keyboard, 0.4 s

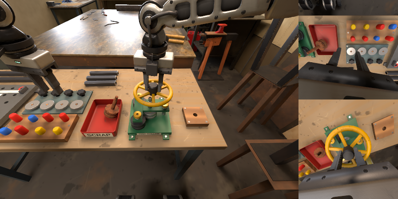R 14 269 324, 0 100 0, 99 0 -17, 35. L -317 250 291, 0 100 0, -98 0 22, 44. Base. Head 0 46. Camera 1232, 0 72 70, 100 0 0

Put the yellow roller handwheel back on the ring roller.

R> a9 f8 s8 e1 x10
